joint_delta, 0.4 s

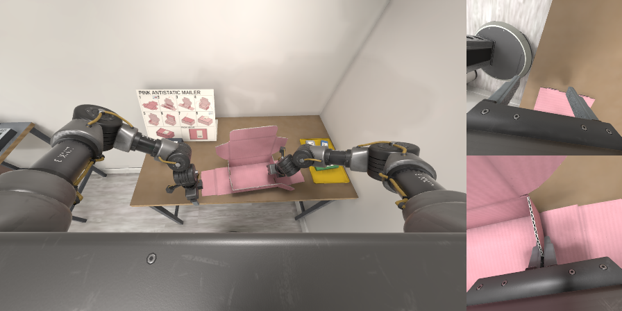R joints 57 34 -103 91 -35 -40 -61, 513 -218 18, 38 7 -92, 17 -99 0, 2. L joints 73 21 -126 105 -53 -24 90, 371 180 42, -1 -1 -100, 99 16 -2, 92. Torso joints 896. Base. Head 0 57. Camera 116 1 779, 54 0 -84, 0 -100 0

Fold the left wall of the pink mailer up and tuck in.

R496492497477502515492498 L463477513439512501606500 B500500500
